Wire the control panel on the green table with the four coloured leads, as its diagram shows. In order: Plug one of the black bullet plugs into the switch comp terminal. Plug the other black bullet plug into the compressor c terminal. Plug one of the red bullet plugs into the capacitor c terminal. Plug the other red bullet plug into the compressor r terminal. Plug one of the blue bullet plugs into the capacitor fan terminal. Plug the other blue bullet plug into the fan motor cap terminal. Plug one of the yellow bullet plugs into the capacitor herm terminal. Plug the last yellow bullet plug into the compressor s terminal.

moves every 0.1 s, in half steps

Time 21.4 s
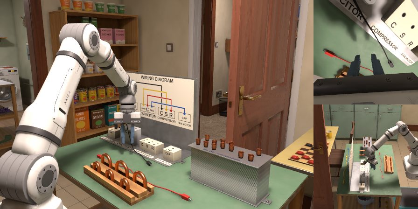C513 R471604515501597475600500504026e446498454

R555498444472472497500
R558498444472472494500
R558496444472472494500
R556494448472472494500
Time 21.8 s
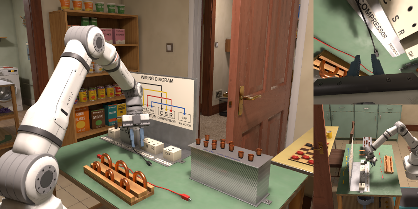C513 R482603504510590458597500523026e449500455

R552496456473472491500
R544500463474472490500
R531504475478476492500
R519506485484480492500
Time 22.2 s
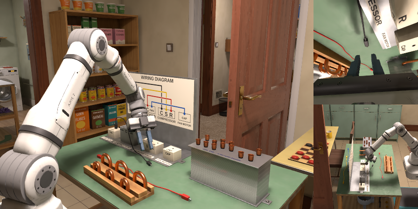C513 R491603496524581447591501541026e450502457

R509506493488486494500
R503506495491490495500
hold
hold
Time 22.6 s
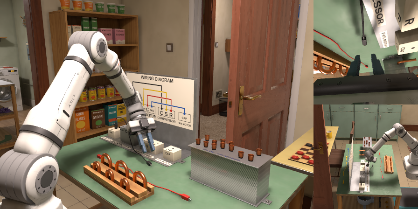C513 R493604495531576443588500548026e449503459

hold
R500506500
R500518500
R499532498
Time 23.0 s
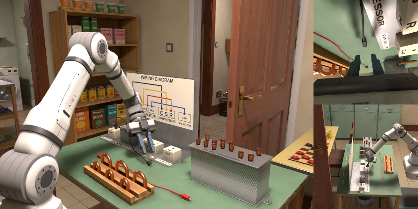C513 R493607495531576443588500548026e450504460

R499542498
R497544500
R500540500
R500528500
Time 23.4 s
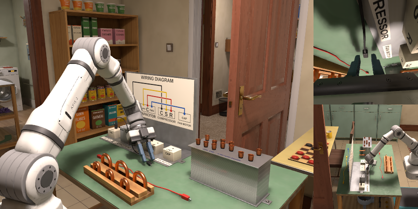C513 R493615495531576443588500548026e451507463

R500518500
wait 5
R500500500500500500474
hold
hold
hold
hold
